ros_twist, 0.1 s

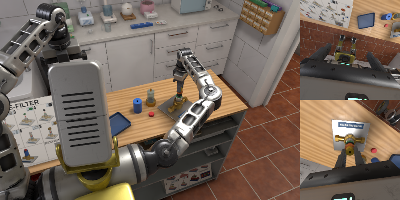R 475 -508 153, 0 0 -100, -66 75 0, 24. L 341 13 464, 0 0 -100, 0 -100 0, 110. Base. Camera -332 -29 931, 68 -26 -68, -35 -94 1

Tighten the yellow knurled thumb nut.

right_twist: {linear: {x: -0.006, y: 0.004, z: -0.001}, angular: {x: 0.04, y: -0.05, z: -0.89}}
right_gripper: {position: 0.018}
left_twist: {linear: {x: 0.000, y: 0.000, z: 0.000}, angular: {x: 0.00, y: 0.00, z: 0.00}}
left_gripper: {position: 0.110}
cmd_vel: {linear: {x: 0.000, y: 0.000}, angular: {z: 0.00}}
